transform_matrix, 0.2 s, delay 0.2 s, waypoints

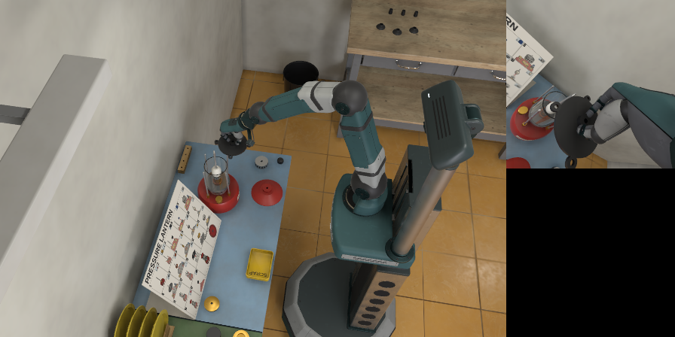R 544 -181 359, -3 -14 -99, 98 -19 0, 11, tips 17 28 124, 15 63 125, 7 44 63. Base. Camera 280 920 1763, 10 -57 -81, -99 -16 0
matrix: 0.186 0.982 -0.028 0.544 0.973 -0.188 -0.136 -0.181 -0.139 -0.002 -0.990 0.359; gripper: 0.011; thumb: 0.017 0.028 0.124; index: 0.015 0.063 0.125; middle: 0.007 0.044 0.063
base: 0.000 0.000 0.000

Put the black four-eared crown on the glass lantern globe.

matrix: 0.108 0.994 -0.014 0.604 0.984 -0.109 -0.141 -0.155 -0.142 0.002 -0.990 0.350; gripper: 0.000; thumb: 0.018 0.044 0.120; index: 0.017 0.048 0.120; middle: 0.007 0.045 0.063
